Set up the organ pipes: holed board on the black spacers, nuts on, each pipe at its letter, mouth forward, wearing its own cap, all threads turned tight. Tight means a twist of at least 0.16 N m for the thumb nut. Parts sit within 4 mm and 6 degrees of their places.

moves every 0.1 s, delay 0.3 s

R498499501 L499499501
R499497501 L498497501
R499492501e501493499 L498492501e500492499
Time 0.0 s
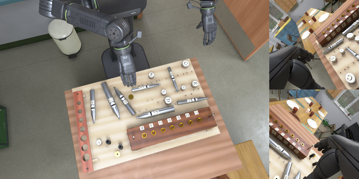C571 R497695334500600500528500404081t513490603i518589604m503590605r489590602l476588586e421657390 L583713392500600500472500596081t513510603i518411604m503410605r489410602l476412586e600679486

R499484501e501485499 L498484501e500484499
R498476501e500477499 L499476501e500476499
R498469501e501473500 L499469501e499470499
R498466501e501472500 L499466501e498468499
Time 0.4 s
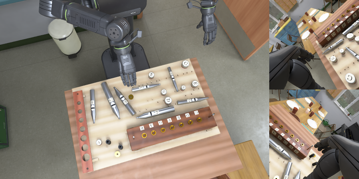C571 R497694334499600500528500404081t513490603i518589604m503590605r489590602l476588586e421656390 L583712392500600500472500596081t513510603i518411604m503410605r489410602l476412586e600679486

R498468501e501473500 L498468501e499469499
R498472501e501474499 L498471501e499472499
R499474501e501474499 L499473501e500473499
R499473501e501474499 L499472501e500472499
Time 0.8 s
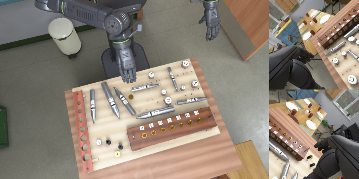C571 R497684334500600500528500404081t513490603i518589604m503590605r489590602l476588586e421648390 L583702392500600500472500596081t513510603i518411604m503410605r489410602l476412586e600670486

R499473501e501473499 L499472501e500472499
R498473501e501473499 L498472501e500472499
R498472501e501473499 L498472501e500472499
R498475501e500474499 L498475501e500473499
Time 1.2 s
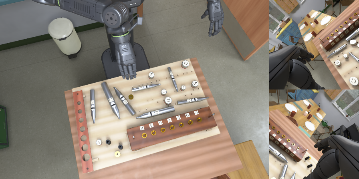C571 R497674334499600500528500404081t513490603i518589604m503590605r489590602l476588586e422639390 L583693392500600500472500596081t513510603i518411604m503410605r489410602l476412586e600661486

R498481501e500476498 L499481501e501477499
R498489501 L499489501
hold
hold
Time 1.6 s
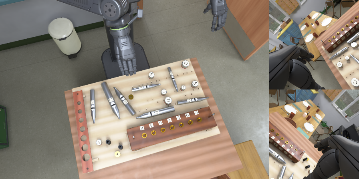C571 R497666334499600500528500404081t513490603i518589604m503590605r489590602l476588586e422629390 L583685392500600500472500596081t513510603i518411604m503410605r489410602l476412586e600652486

hold
hold
Lr500501500
Li501500500m501500500r500517501l501507503
Li502500500r501544490l503531505
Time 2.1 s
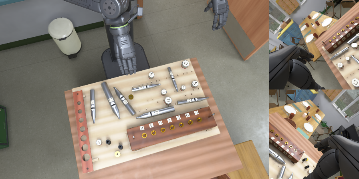C571 R497664334499600500528500404081t513490603i518589604m503590605r489590602l476588586e421626390 L583682392500600500472500596081t513510603i518411604m503410605r489410602l476412586e600648486

Lm502500500r502553464l506551489
Lr502537456l505546464
Ll505523461
Lr501501488l501503476
Ll499499492
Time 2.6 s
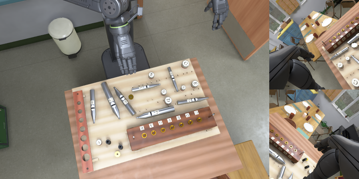C571 R496664334499600500528500404081t513490603i518589604m503590605r489590602l476588586e421626390 L583682392500600500472500596081t513510603i519411604m504410605r490454591l477444590e600648486

Lr500499496l500500497
L500500502l500500498
L504503503499498500500
L511507505499497501500e503509506
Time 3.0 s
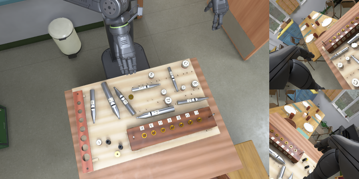C571 R496664334499600500528500404081t513490603i518589604m503590605r489590602l476588586e421626390 L583682392500600500472500596081t513511603i520411604m505410605r492467559l482467552e600648486

L517513507498495503500e504515510
L522520508498494504500e506522512
L523527508498493505500e508529512
L522535506498494506500e509536509
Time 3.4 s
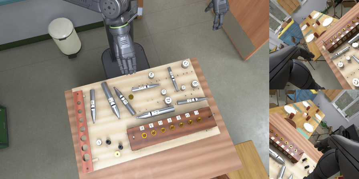C571 R496664334500600500528500404081t513490603i518589604m503590605r489590602l476588586e421626390 L585683393500600499470500595081t513511603i520411604m505410605r492466555l482467550e601650487

L516542503499496507500e510542505
L507549498499498507500e510546499
L494553492499501506500e510548491
L481554485500505506500
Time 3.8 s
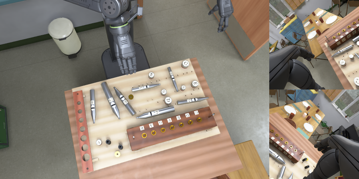C571 R497664334500600500528500404081t513490603i518589604m503590605r489590602l476588586e421626390 L593692395493600497463501593081t513511603i520411604m505410605r492466555l482467550e604660491

Re501501499 L468553478500509504500e508549471
L457549474500513503500e506544463
L448543471499516500500e504534458
L442538472500518497500e501526451
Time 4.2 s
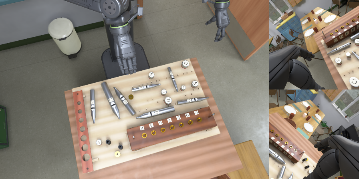C571 R497664334499600500528500404081t513490603i518589604m503590605r489590602l476588586e421626390 L593709392485599495463499593081t513511603i520411604m505410605r492466555l482467550e607675490

L441531474500518495500e499517449
L444525478500518493500e497509450
L450520483499518491500e496504456
L457517488499516491500e495499461
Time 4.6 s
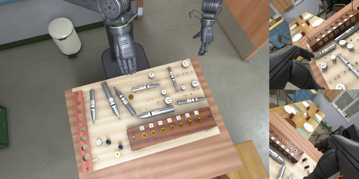C571 R497664334499600500528500404081t513490603i518589604m503590605r489590602l476588586e421626390 L580723384482598497477498597081t513511603i520411604m505410605r492466555l482467550e609688477

L465513491499514491500e495494466
L473509494499511493500e496493474
L481506497499508494500e496493480
L488503499e498497489
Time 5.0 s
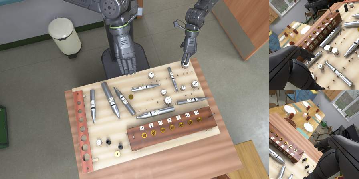C571 R496664334499600500528500404081t513490603i518589604m503590605r489590602l476588586e421625390 L561733376492600500500499600081t513511603i520411604m505410605r492466555l482467550e608690461

hold
L498500501500501500500
L499500501500501500500
hold
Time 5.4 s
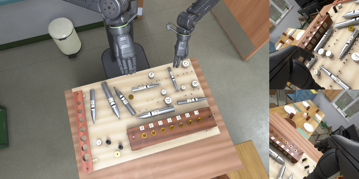C571 R496664334499600500528500404081t513490603i518589604m503590605r489590602l476588586e421626390 L554736374500600500510500599081t513511603i520411604m505410605r492466555l482467550e606688454

hold
hold
L499499501
hold
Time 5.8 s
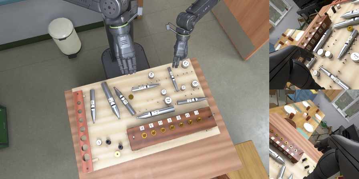C571 R496664334499600500528500404081t513490603i518589604m503590605r489590602l476588586e421625390 L554736374500600500512500599081t513511603i520411604m505410605r492466555l482467550e606688454

L498498502
hold
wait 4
Ri501500500r500487501l500496502
Ri502500500m501500500r500463494l502476506
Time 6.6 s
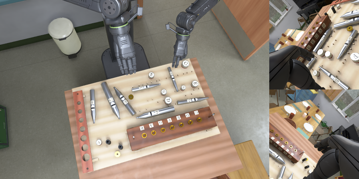C571 R496664334499600500528500404081t513490603i518589604m503590605r489590602l476588586e421625390 L553736374500600500512500599081t513511603i520411604m505410605r492466555l482467550e606688454

Rm502500500r502447471l505451493
Rr502459456l506450469
Rr502483463l504472462
Rr501497483l501493471
Rl500500490
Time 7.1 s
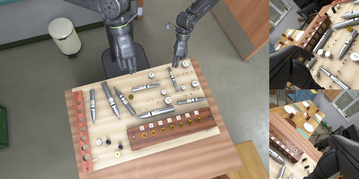C571 R496664334499600500528500404081t513490603i519589604m504590605r490552595l478561591e421625390 L553736374500600500512500599081t513511603i520411604m505410605r492466555l482467550e606688454

Rr500500496l501500496
R501501502501500498500l500501498
R507506506505501493500r500500498l500500499
R516513512511503484500r500500499l500500499
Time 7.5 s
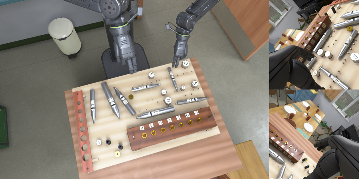C571 R496664334499600500528500404081t513489603i520589604m505590605r492534559l482532552e421625390 L553736374500600500512500599081t513511603i520411604m505410605r492466555l482467550e606688454

R527519519519507473500e494514488
R537521526529512463500e491519485
R545517533541517454500e488525481
R548509536553524447500e484533478
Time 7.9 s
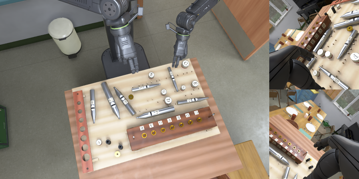C571 R499666335507600505527503404081t513489603i520589604m505590605r492534556l482532551e421627389 L553736374500600500512500599081t513511603i520411604m505410605r492466555l482467550e606688454

R545497533567532442500e479540476
R535484523580539441500e476546477
R521476506593545441500 L499499501
R503477484605548444500
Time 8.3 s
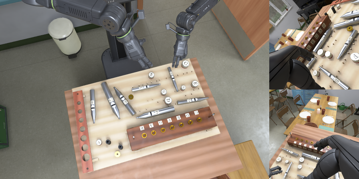C571 R515671346554575538519533407081t513489603i520589604m505590605r492534555l482533550e417634383 L553735374500600500512500599081t513511603i520411604m505410605r492466555l482467550e606688454

R483488462615550446500
R464510446622550449500
R448538439625550452500
R436567445624550454500e467555503
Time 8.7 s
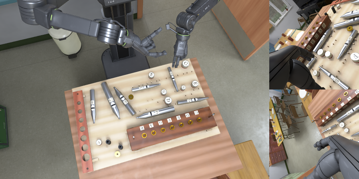C571 R527662350595481526528589465081t513489603i520589604m505590605r492534555l482533550e409649376 L553736374500600500512500599081t513511603i520411604m505410605r492466555l482467550e606688454

R429590461619551457500e466550509
R428603484611553461500
R430607507602553466500
R434602526592553473500
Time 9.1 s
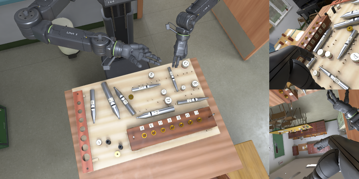C571 R512670328559473424579542545081t513489603i520589604m505590605r492534555l482533550e397667375 L553735374500600500512500599081t513511603i520411604m505410605r492466555l482467550e606688454

R441591540580550480500
R448576548568546487500
R457559549555540492500
R466543544543532496500e487511512
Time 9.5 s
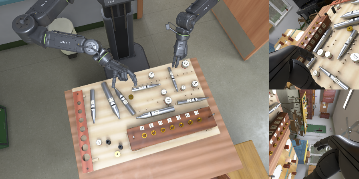C571 R487708325513566426595471491081t513489603i520589604m505590605r492534555l482533550e387681380 L553735374500600500512500599081t513511603i520411604m505410605r492466555l482467550e606688454

R476529534530523499500e492509508
R485517522519514500500e495507505
R493507511509507501500
hold
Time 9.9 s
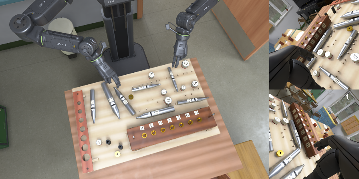C571 R471731342502599484572488432081t513489603i520589604m505590605r492534555l482533550e380686385 L553735374500600500512500599081t513511603i520411604m505410605r492466555l482467550e606688454

hold
hold
hold
hold
